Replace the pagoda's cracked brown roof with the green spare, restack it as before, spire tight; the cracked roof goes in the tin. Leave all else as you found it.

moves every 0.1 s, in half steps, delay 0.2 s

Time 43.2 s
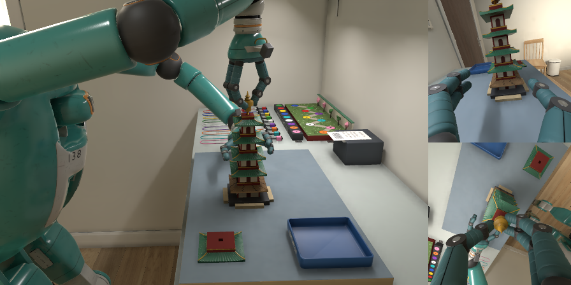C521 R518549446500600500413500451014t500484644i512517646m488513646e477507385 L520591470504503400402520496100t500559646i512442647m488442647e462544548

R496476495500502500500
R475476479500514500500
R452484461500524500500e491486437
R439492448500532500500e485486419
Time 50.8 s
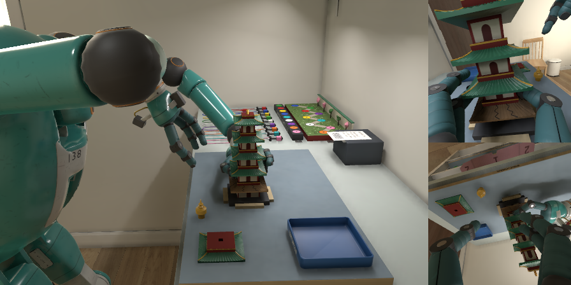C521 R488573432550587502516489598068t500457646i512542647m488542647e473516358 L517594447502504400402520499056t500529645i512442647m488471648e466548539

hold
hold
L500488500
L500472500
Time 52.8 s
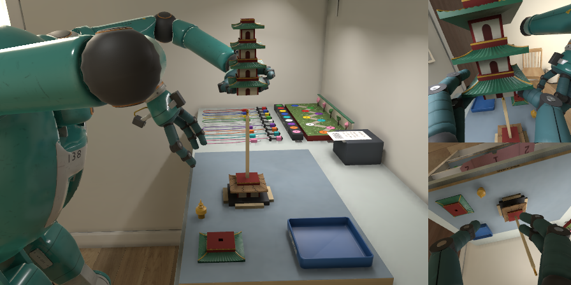C521 R487573432550587502516489598068t500457646i512542647m488542647e473516358 L517543457502504400402520499056t500529645i512442647m488471648e458514554

R511502505 L501502586
R524504512 L502500580
R544510527 L500500562
R564514537 L501500539
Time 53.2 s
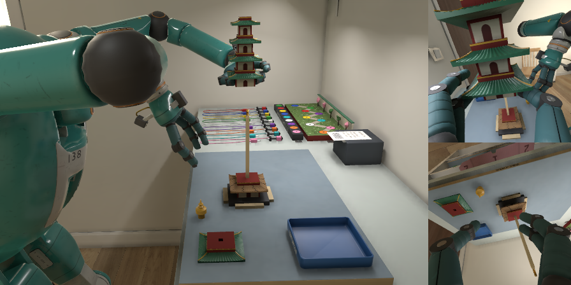C521 R490574434550587502516489598068t500457646i512542647m488542647e473516359 L517543475502503400402520499056t500529645i512442647m488471648e452514561

R572516541 L500500517e498496501
R571514540 Le502492496
R552510531
R531506519
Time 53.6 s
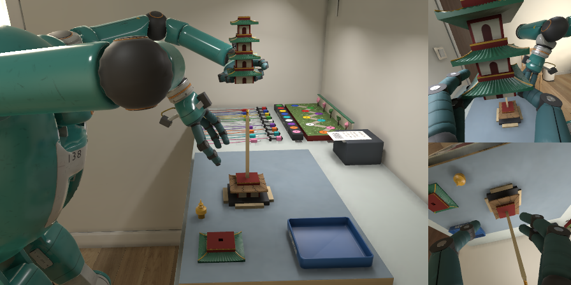C521 R505577442550587501516490598068t500457646i512542647m488542647e476519366 L517543481502503400402520499056t500529645i512442647m488471648e451513562

R513502508
R504500502
hold
hold
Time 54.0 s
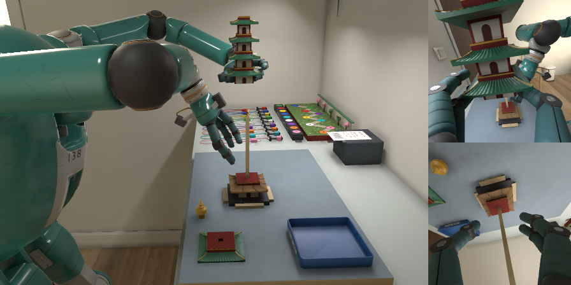C521 R509578445550587501516489598068t500457646i512542647m488542647e476520369 L517543481502503400402520499056t500529645i512442647m488471648e451513562

R504508499
R512518499
R524532500
R534544500499500498500
R536550498
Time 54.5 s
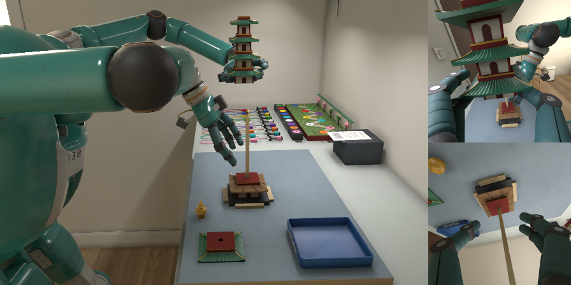C521 R511580445550587502515489598068t500457646i512542647m488542647e477523369 L517543481502503400402520499056t500529645i512442647m488471648e451513562

R532550499
R520540500500498500500
R507532500e501512504
R503522500
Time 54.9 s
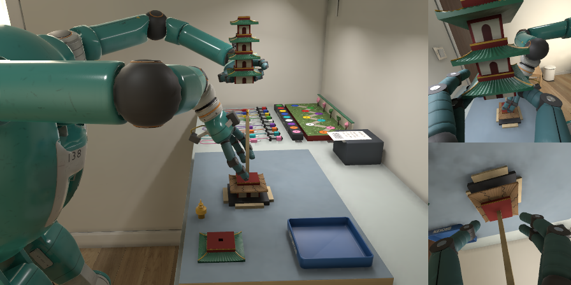C521 R518591444550587501516490598068t500457646i512542647m488542647e477529370 L517543481502503400402520499056t500529645i512442647m488471648e451513562

R500514500
hold
hold
R500500500
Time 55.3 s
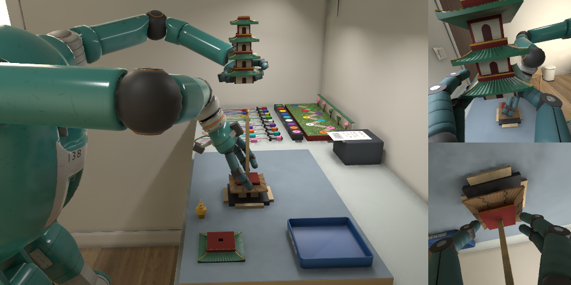C521 R518595444550587501515490598068t500457646i512542647m488542647e477530371 L517543481502503400402520499056t500529645i512442647m488471648e451513562

hold
Rt500510500i500491500
Ri500487500
hold
Ri500493500
Rt500504499i500492499
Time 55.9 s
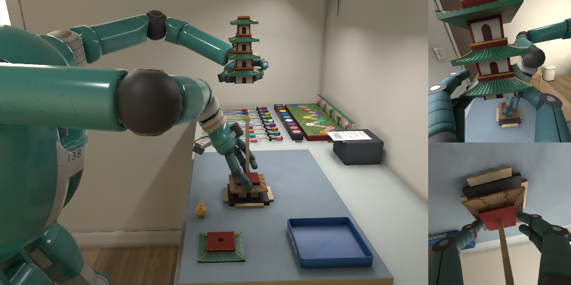C521 R518595444550587501515490598056t500465646i512534647m488542647e477530371 L517543481502503400402520499056t500529645i512442647m488471648e451513562

Rt500506498i500489498
Rt500508498i500486498
Rt500509498i500483497
Rt500510498i500481496
Ri500478494
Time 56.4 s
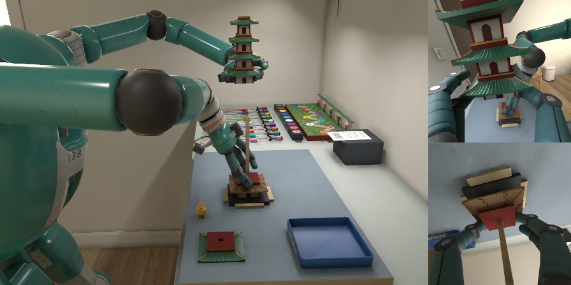C521 R518595445550586501515490598053t500467645i512532647m488542647e477530371 L517543481502503400402520499056t500529645i512442647m488471648e451513562

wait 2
R500494500
R500482500
R501458502
R500438500
R500422500
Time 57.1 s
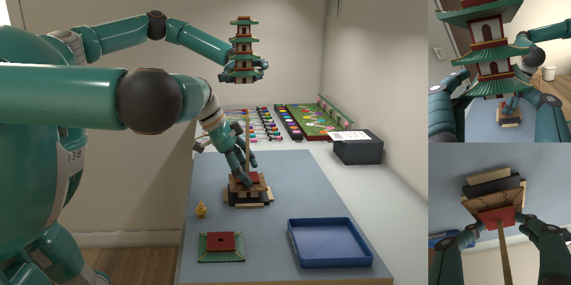C521 R518593445550587501515490598053t500467645i512531647m488542647e477529371 L517543481502503400402520499056t500529645i512442647m488471648e451513562

R502412499
R502406499e496444498
R500408500e494444502
R500410500
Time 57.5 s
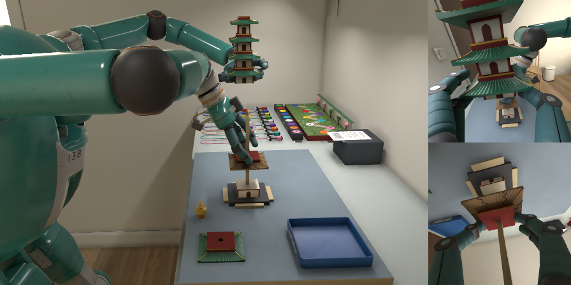C521 R518575445550587502515490598053t500466645i512531647m488542647e476518370 L517543481502503400402520499056t500529645i512442647m488471648e451513562

R503408500
R502410499
R504410495
R516430471499500498500
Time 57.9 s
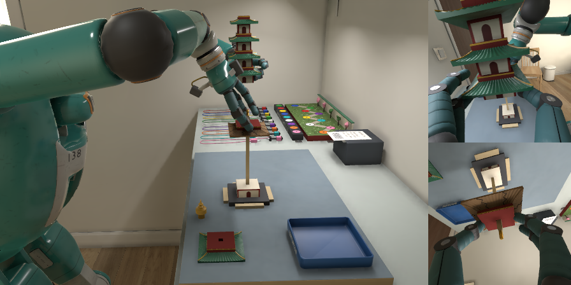C521 R518555445550587502515490598053t500466645i512531647m488542647e475507370 L517543481502503400402520499056t500529645i512442647m488471648e451513562

R532454442
R544484418t500503500i500498500
R550510409500498497500t500505500i500497499e479510431
R548540413t500507500i500496499
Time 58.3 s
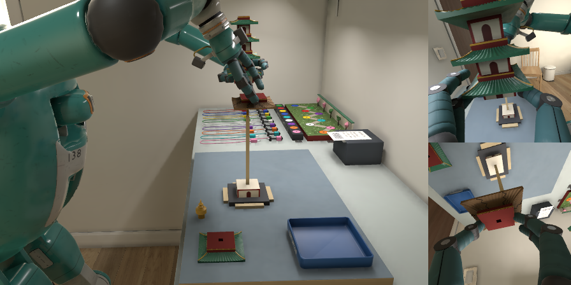C521 R523542436550586501514490598054t500466645i512531647m488542647e472504362 L517543481502503400402520499056t500529645i512442647m488471648e451513562

R542562422t500509499i500493498
R537578431t500510499i500489498
R534588438t500510498i500486497
R532590442
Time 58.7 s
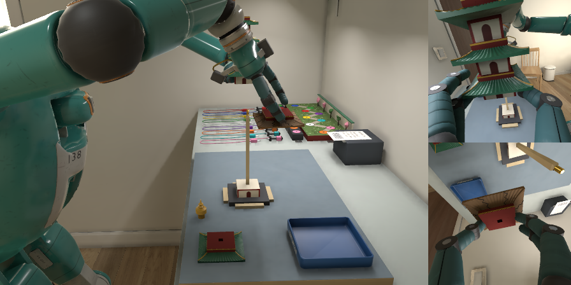C521 R533552418551586502514489599053t500468646i512533647m488542647e468511350 L517543481502503400402520499056t500529645i512442647m488471648e451513562

R529590442
R531590440t500500499i500495499e487536475
R532590442t500499499i500491499
R530582446t500499498i500488498
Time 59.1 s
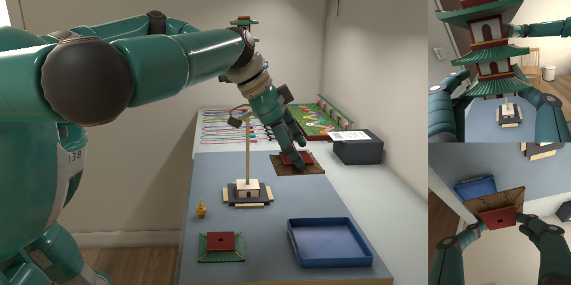C521 R540571405551586502514490599053t500468646i512533647m488542647e465520343 L517543481502503400402520499056t500529645i512442647m488471648e451513562

R523578451t500502498i500485498
R518552464t500506498i500485497
R511532477t500511499i500486497
R504514492
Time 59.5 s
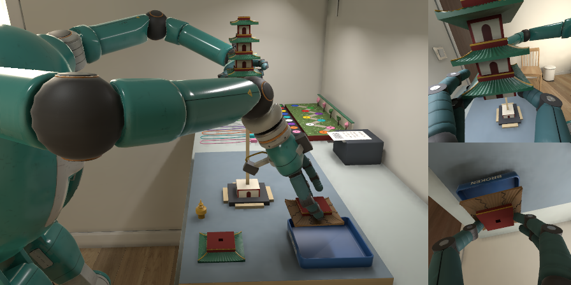C521 R546587395551586502514489598055t500463645i512529647m488542647e464527341 L517543481502503400402520499056t500529645i512442647m488471648e451513562

R502504499
Ri500501500
Ri500501499
R500500500i500501499
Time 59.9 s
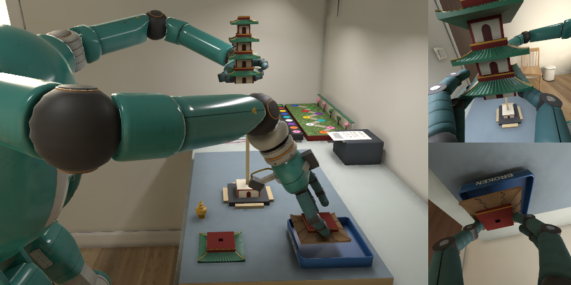C521 R547591392551586502514489598055t500464645i512529647m488542647e464529340 L517543481502503400402520499056t500529645i512442647m488471648e451513562

R507504502t500508499i500495498
R515512507498502501500t500508499i500489497
R523524511t500509499i500487497
R525532511499502498500
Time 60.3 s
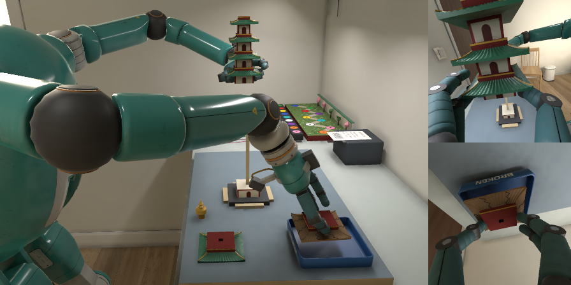C521 R549592393551586502514489598052t500470645i512536647m488542647e465530342 L517543481502503400402520499056t500529645i512442647m488471648e451513562

R516538505
R506534501
R500526500
R498518501
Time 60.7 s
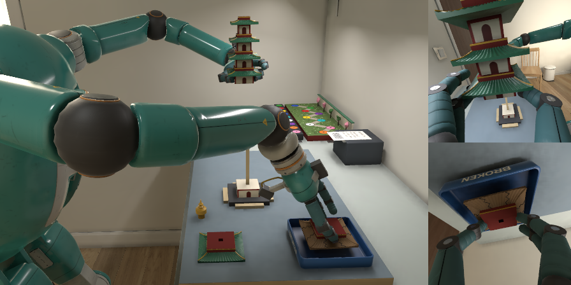C521 R553598394551586501515490598052t500470646i512535646m488542647e467533345 L517543481502503400402520499056t500529645i512442647m488471648e451513562

hold
R500502500
hold
hold
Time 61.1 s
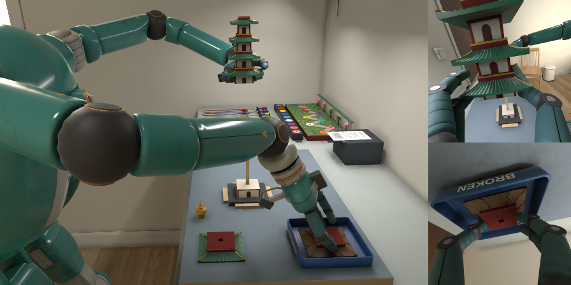C521 R553602394552586501515490598052t500470646i512535646m488542647e467536346 L517543481502503400402520499056t500529645i512442647m488471648e451513562

Rt500507499i500491498
Rt500502500i500497500
Rt500499500i500501500m500501500
Rt500498500i500502500m500503500
Rt500496500i500503500m500504500
R500498500t500496500i500504500m500505500
R500488500t500489500i500506500m500505500
R500472500i500504500m500502500
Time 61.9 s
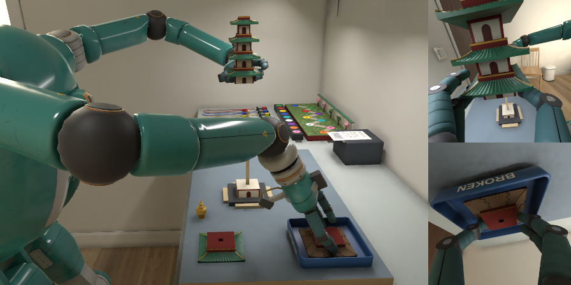C521 R553602394552586501515490598057t500467646i512538646m488544647e467536346 L517543481502503400402520499056t500529645i512442647m488471648e451513562

R494450499i500502500m500498500e499468491
R483436500m500495500e493458483
R451446501m500495500
R417468501501500502500
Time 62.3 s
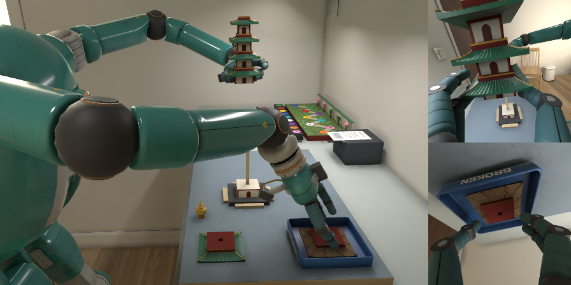C521 R552597394552586501515490598070t500458646i512542646m488547647e467532345 L517543481502503400402520499056t500529645i512442647m488471648e451513562

R398488500
R394496501
R391500503501500502500
R390500501e462482461
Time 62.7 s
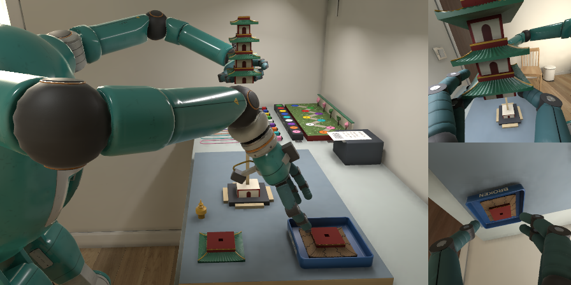C521 R537588394551586501515490598069t500457646i512542646m488543647e460526336 L517543481502503400402520499056t500529645i512442647m488471648e451513562

R390498501
R392498502500498503500
R400500501501498504500
R412500502
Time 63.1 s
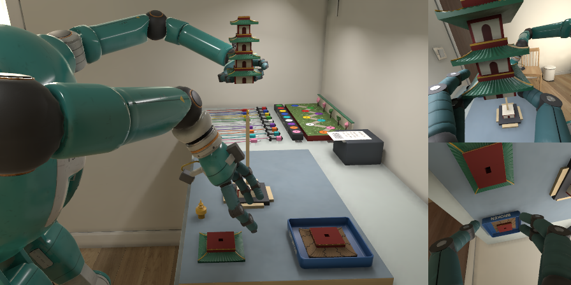C521 R513588395552586501515490598069t500457646i512542646m488543647e452523327 L517543481502503400402520499056t500529645i512442647m488471648e451513562

R437500502
R461500501
R483500500
R494500499
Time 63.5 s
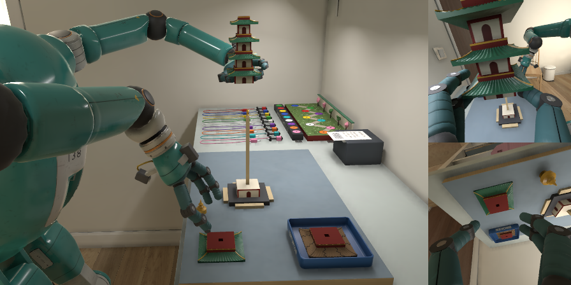C521 R493588395550586502514490598069t500457646i512542646m488543647e446522322 L517543481502503400402520499056t500529645i512442647m488471648e451513562

hold
hold
R510510500
R522524499500502500500
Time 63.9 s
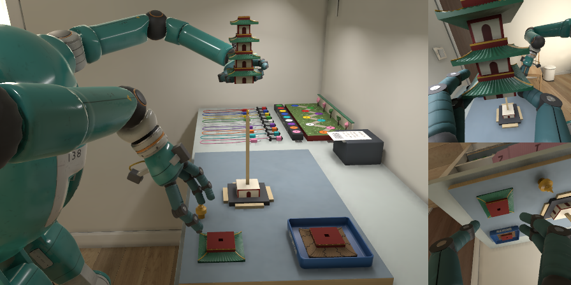C521 R492588395550587502514490598069t500457646i512542646m488543647e446522322 L517543481502503400402520499056t500529645i512442647m488471648e451513562

R534540500
R543552498e518522511
R536552498500502500500e517526513
R522542499e511526509
